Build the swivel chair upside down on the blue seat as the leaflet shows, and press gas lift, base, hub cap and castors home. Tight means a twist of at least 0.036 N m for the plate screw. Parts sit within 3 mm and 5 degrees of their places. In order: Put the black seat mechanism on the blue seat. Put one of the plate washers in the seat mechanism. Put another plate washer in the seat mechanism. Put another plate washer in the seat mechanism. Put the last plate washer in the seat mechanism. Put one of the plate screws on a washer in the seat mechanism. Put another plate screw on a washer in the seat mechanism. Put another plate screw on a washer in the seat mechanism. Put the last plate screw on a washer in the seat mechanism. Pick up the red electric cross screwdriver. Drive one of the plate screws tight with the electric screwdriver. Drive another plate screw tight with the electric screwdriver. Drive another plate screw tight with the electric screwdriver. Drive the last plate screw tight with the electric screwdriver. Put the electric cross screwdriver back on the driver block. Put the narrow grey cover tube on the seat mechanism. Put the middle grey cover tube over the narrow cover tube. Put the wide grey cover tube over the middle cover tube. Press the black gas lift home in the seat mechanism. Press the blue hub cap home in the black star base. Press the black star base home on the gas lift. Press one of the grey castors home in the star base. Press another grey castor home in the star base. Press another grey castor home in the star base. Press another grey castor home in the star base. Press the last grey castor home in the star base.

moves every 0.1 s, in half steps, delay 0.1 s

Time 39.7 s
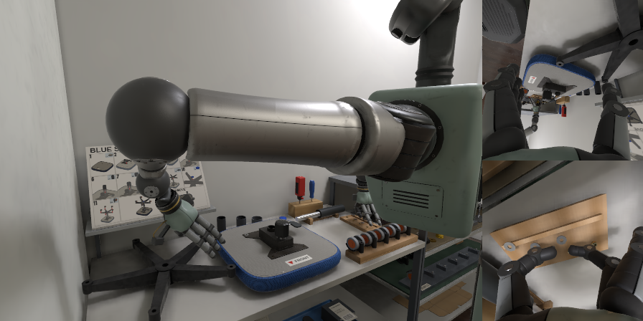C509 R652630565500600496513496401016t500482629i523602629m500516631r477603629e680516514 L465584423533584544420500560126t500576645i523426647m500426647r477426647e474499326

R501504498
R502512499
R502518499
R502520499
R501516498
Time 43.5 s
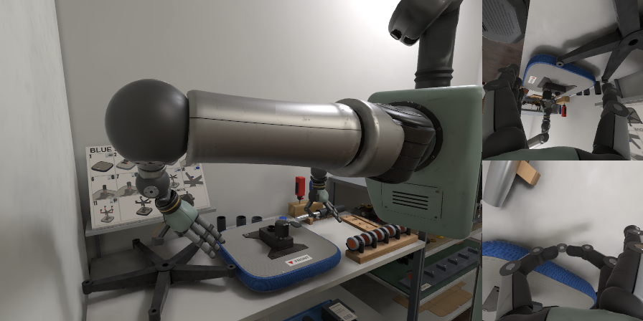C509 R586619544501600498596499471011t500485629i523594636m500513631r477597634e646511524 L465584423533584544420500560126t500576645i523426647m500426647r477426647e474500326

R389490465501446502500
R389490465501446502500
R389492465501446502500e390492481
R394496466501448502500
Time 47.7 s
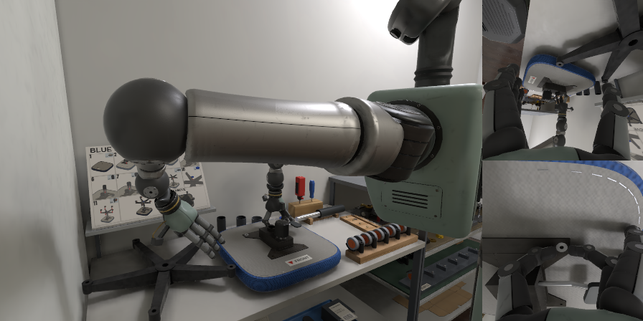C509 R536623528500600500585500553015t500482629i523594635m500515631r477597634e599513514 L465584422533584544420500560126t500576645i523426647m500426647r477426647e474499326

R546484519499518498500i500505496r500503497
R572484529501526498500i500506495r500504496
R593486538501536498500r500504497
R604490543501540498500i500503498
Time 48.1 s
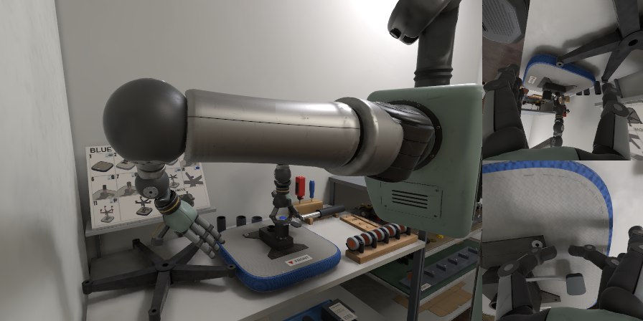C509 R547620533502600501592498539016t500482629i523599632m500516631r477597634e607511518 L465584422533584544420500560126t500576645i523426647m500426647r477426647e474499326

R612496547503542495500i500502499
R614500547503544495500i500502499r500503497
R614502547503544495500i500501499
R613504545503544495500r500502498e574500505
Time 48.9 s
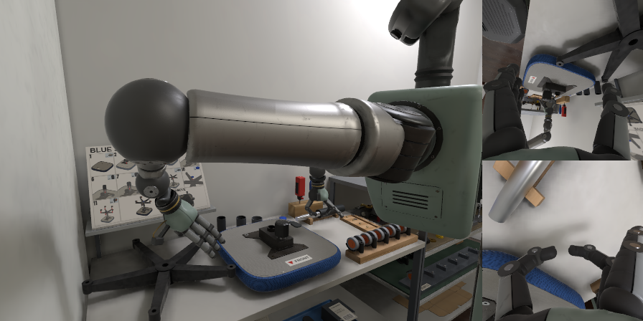C509 R596621554508600502596493474016t500482629i523600632m500516631r477602629e644510524 L465584423533584544420500560126t500576645i523426647m500426647r477426647e474499326

R612512547505544497500
R611512545507544496500
R609514546507542496500
R609516546507542496500
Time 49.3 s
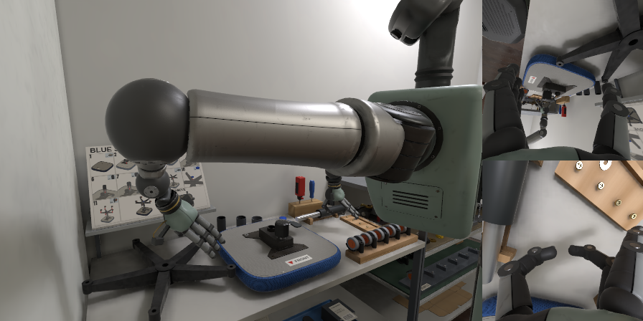C509 R620624565511599503582493443016t500482629i523599632m500516631r477602629e658512522 L465584423533584544420500560126t500576645i523426647m500426647r477426647e474499326

R607520544507542496500
R597520539507538496500
R583518532505534497500e503508497
R557510522506524498500
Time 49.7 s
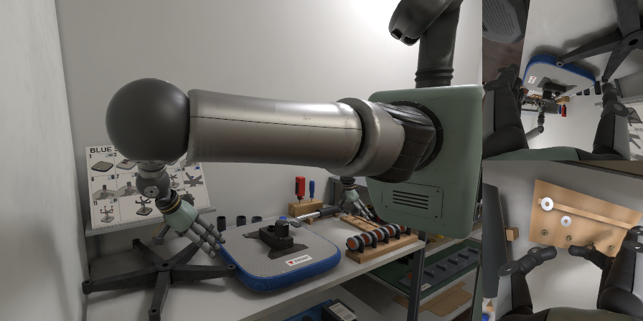C509 R643628574515599504561494421016t500482629i523599632m500516631r477602629e665515520 L465584423533584544420500560126t500576645i523426647m500426647r477426647e474499326

R535504514504514499500
R518500506502506499500
hold
hold
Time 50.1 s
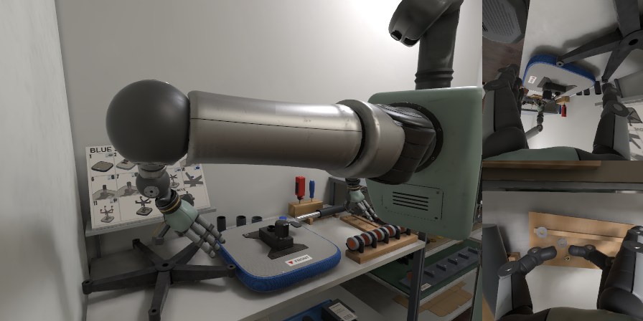C509 R649630578515599504553496415016t500482629i523599632m500516631r477602629e666516520 L465584423533584544420500560126t500576645i523426647m500426647r477426647e474500326

hold
hold
R499498498
R497498497
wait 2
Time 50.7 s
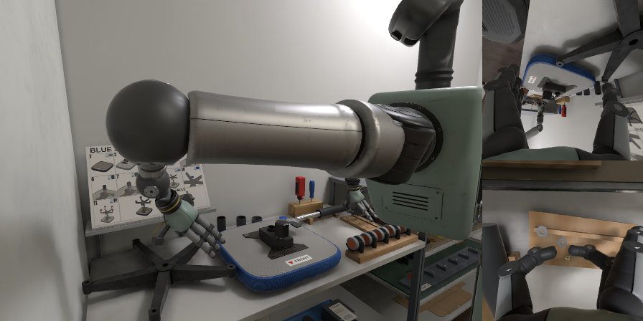C509 R649630577515599504553496415016t500482629i523599632m500516631r477602629e666516520 L465584423533584544420500560126t500576645i523426647m500426647r477426647e474500326

hold
R501504498
R501512498
R502520499
R500522500
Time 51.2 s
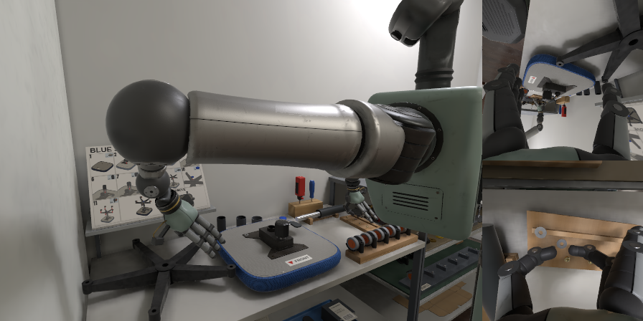C509 R649632577515599504553495415016t500482629i523599632m500516631r477602629e665517520 L465584423533584544420500560126t500576645i523426647m500426647r477426647e474500326

R499518498
R499510498
hold
hold
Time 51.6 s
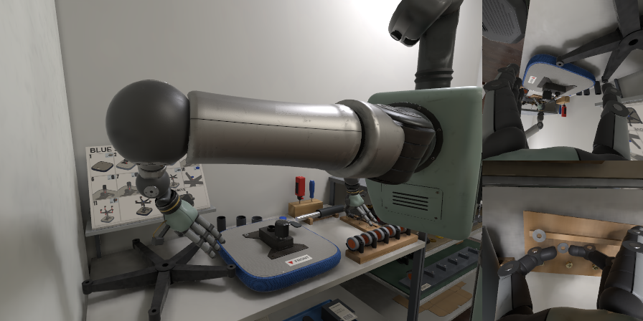C509 R649635577515599505553496415016t500482628i523599632m500516631r477602629e663519520 L465584423533584544420500560126t500576645i523426647m500426647r477426647e474500326

R501500498t500501501i500503497m500498500
Rt500504501m500495500
hold
Rt500499500m500499499
Rt500501499i500502498m500497498r500497503
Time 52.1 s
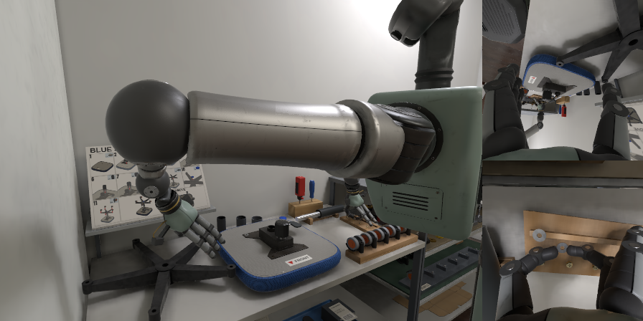C509 R649635578515599505553496415011t500485629i523599633m500513631r477602629e663519520 L465584423533584544420500560126t500576645i523426647m500426647r477426647e474500326

Ri500500499r500494505
Ri500499501
R501500498
Ri500501499r500495504
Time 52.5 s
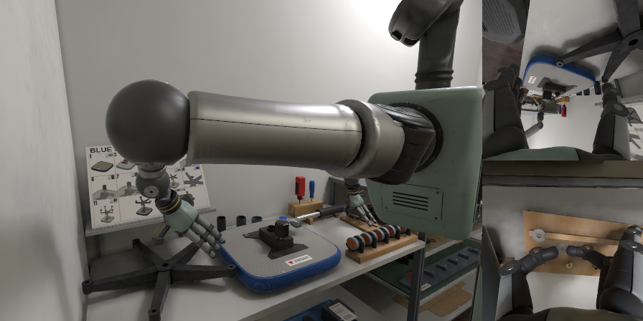C509 R649635577515599505553496415011t500484628i523596635m500513630r477598633e663519520 L465584423533584544420500560126t500576645i523426647m500426647r477426647e474500326

Rr500494504
hold
Ri500498501
R500498500i500497502
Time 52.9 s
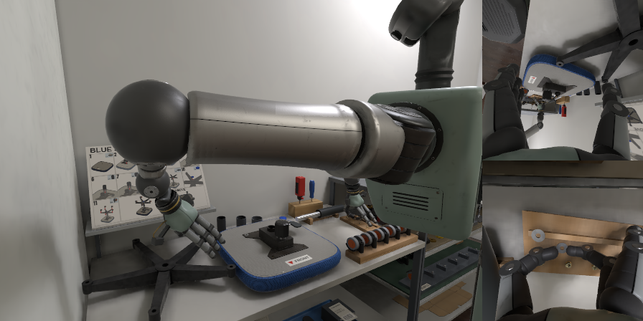C509 R649635577515599504553495415011t500484628i523596634m500513630r477596634e663519520 L465584423533584544420500560126t500576645i523426647m500426647r477426647e474500326

R499494498i500497502
R495486497r500497502
R489476490
R475462477501502502500m500498499r500501500
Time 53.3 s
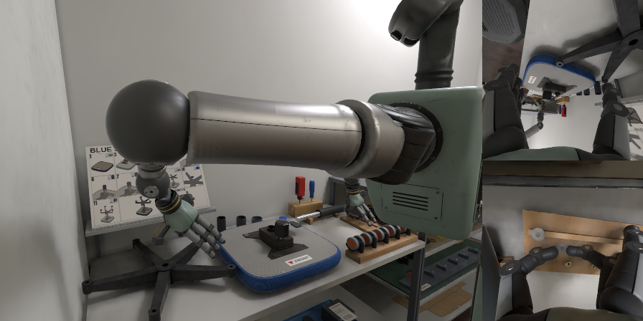C509 R649634577516599504553495416011t500484628i523593636m500513630r477593636e664519520 L465584423533584544420500560126t500576645i523426647m500426647r477426647e474500326

R459448463501502502500t500501500
R443436449501502502500i500501499
R432428439499504502500
R427426434499504504500
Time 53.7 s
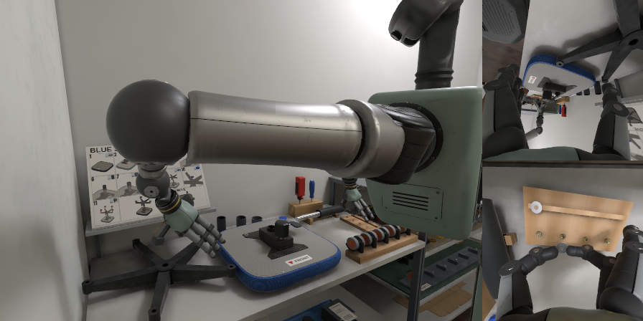C509 R640624569514599504552496415011t500484629i523593636m500513630r477595636e670513518 L465584423533584544420500560126t500576645i523426647m500426647r477426647e474500326

R426430432r500501499
R425438433499504502500e489478505
R420442430499504502500e478478510
R417448427499504502500e468476512
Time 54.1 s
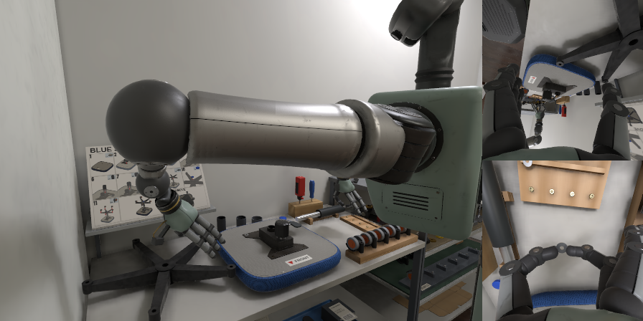C509 R624609555512599504550498413011t500484629i523594636m500513630r477595636e672509518 L465584423533584544420500560126t500576645i523426647m500426647r477426647e474500326

R416456425499504502500e458472515
R416458425497504505500e444462515
R416458425e440450514
R416458423499504502500e431452512
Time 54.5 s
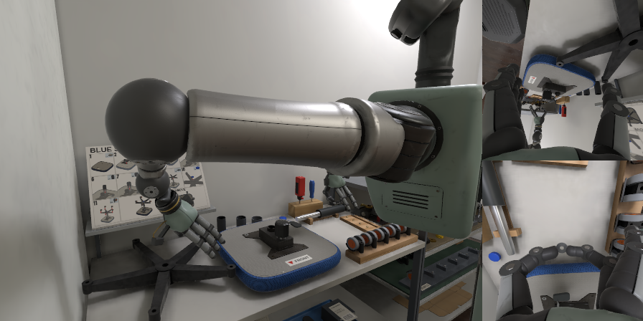C509 R605599539510599503547498412011t500484629i523594636m500513630r477595635e664502520 L465584423533584544420500560126t500576645i523426647m500426647r477426647e474499326

R416462423499504502500e422452508
R414468423499504504500e419456505
R411476422499504504500e412470502
R411484420e407486502
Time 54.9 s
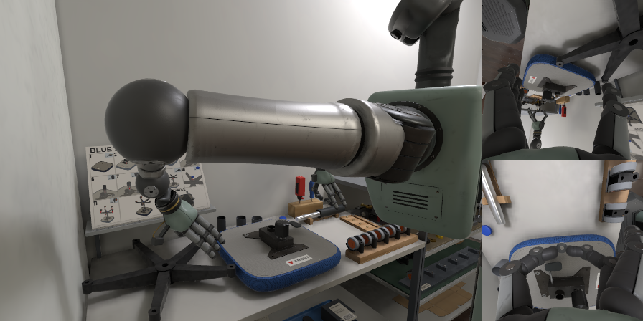C509 R586591522507600503545499411011t500484629i523594636m500513630r477595635e648491522 L465584423533584544420500560126t500576645i523426647m500426647r477426647e474499326

R411488420497502505500e406490496
R411492420497504505500e401474485
R411492420499504504500e394470476
R411496420499504504500e396488474
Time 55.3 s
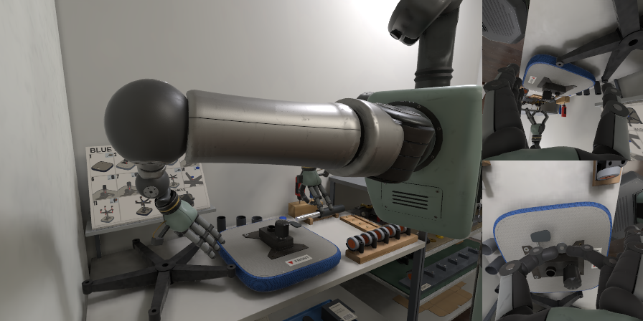C509 R566588504505600502543499410011t500484629i523594636m500513630r477595635e627487520 L465584423533584544420500560126t500576645i523426647m500426647r477426647e474500326

R413502421e402502472
R414514423499504504500
R414522423499504504500
R416530425499502504500
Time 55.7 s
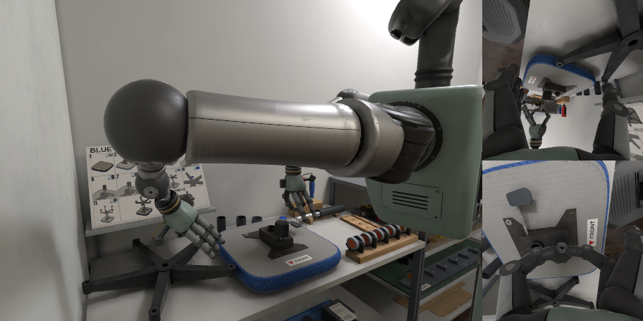C509 R546589486503600501540500408011t500484629i523594636m500513630r477595635e604486513 L465584422533584544420500560126t500576645i523426647m500426647r477426647e474500326

R424540431499502504500
R437556442499502504500
R456570460499502502500e443546465
R475580477499502502500e464560481
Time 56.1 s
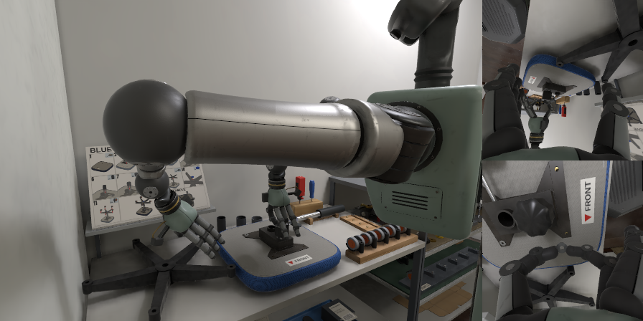C509 R528598471501600501538500408011t500484629i523594636m500513630r477595635e585494504 L465584422533584544420500560126t500576645i523426647m500426647r477426647e474500326

R491578490e481568492
R501560498e491548496
R502538499
R502514499
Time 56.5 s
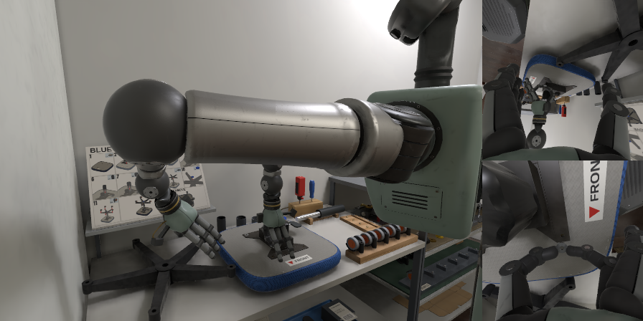C509 R525615468501600500538500407011t500484629i523594636m500513630r477595635e580506501 L465584423533584544420500560126t500576645i523426647m500426647r477426647e474499326

hold
hold
R502498501
hold
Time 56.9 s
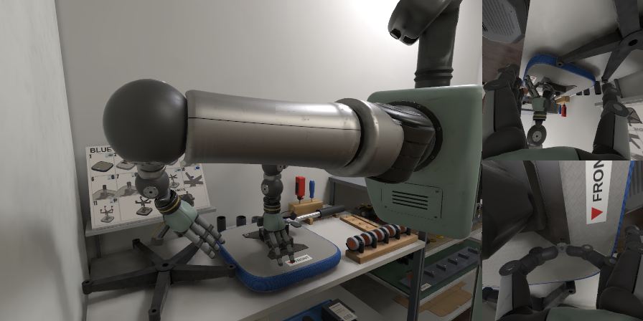C509 R525617468500600500538500407011t500484629i523594636m500513630r477595635e579508500 L465584422533584544420500560126t500576645i523426647m500426647r477426647e474499326

hold
R502498501
hold
R504498501
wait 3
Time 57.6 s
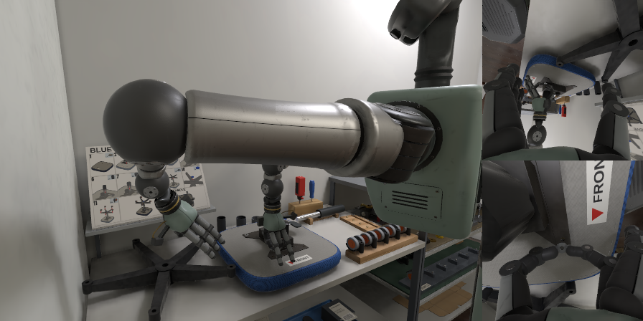C509 R525617468500600500538500407011t500484629i523594636m500513630r477595635e580508501 L465584422533584544420500560126t500576645i523426647m500426647r477426647e474499326

R502504499
R502512499
R504518499
R503520497
R503518497
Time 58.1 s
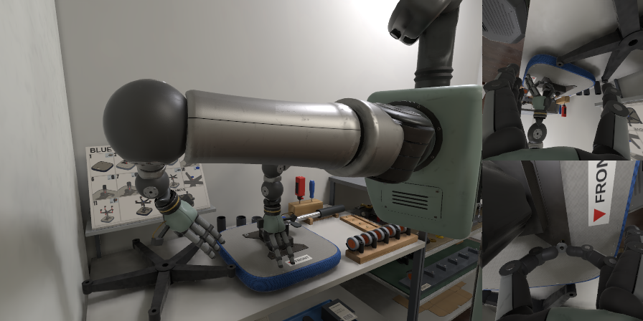C509 R525619468500600500538500407011t500484629i523594636m500513630r477595635e579509500 L465584422533584544420500560126t500576645i523426647m500426647r477426647e474499326

R502514499
R502508501
R502506501
hold
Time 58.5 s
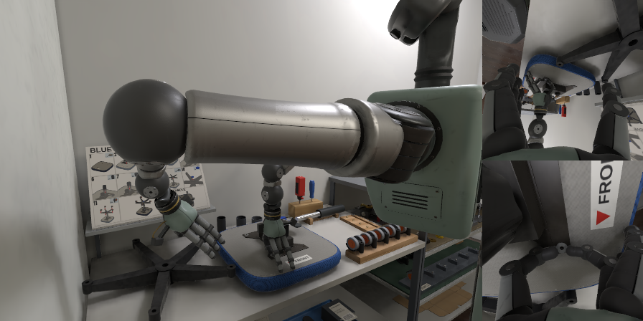C509 R525623468500600500538500407011t500484629i523594636m500513630r477595635e579512500 L465584422533584544420500560126t500576645i523426647m500426647r477426647e474499326

hold
hold
Rm500499500
Rt500500499m500499500
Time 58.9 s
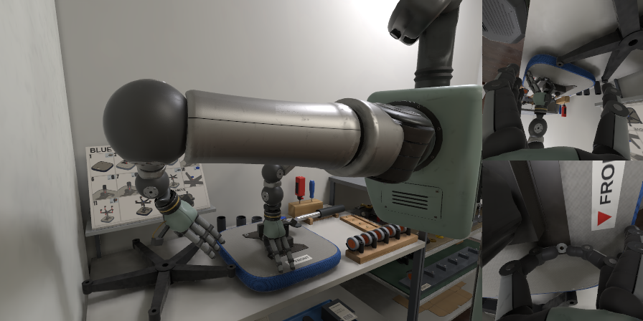C509 R525623468500600500538500407011t500484629i523594635m500513630r477595635e579512500 L465584422533584544420500560126t500576645i523426647m500426647r477426647e474499326

Rt500499500m500501500
hold
Rt500498500m500502500
Rm500502500
